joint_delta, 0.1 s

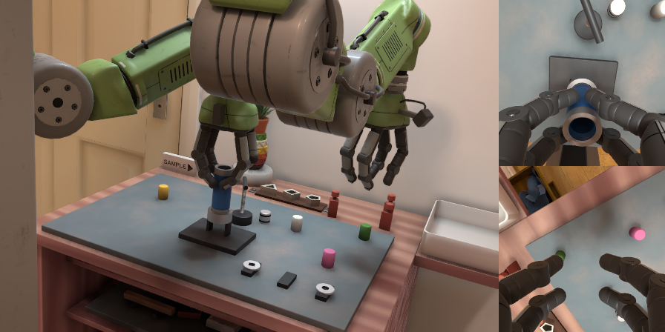R joints 3 11 49 50 55 -141 -101, 575 -222 149, 0 0 -100, -89 45 0, 33, tips 18 -25 147, 18 25 147, -18 25 147, -18 -25 147. L joints -28 -1 40 76 66 -155 -173, 458 -1 123, 0 0 -100, 5 -100 0, 4, tips 20 10 145, 18 -10 146, -18 -10 145, -18 10 145. Torso joints 816. Base. Camera -316 -377 429, 87 37 -31, 42 -90 10

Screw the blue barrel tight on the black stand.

R500500500500500500500499t500500500i500500500m500500500r500500500 L499497508494498502525496t499500499i500504497m500503499r500496499 B500500500
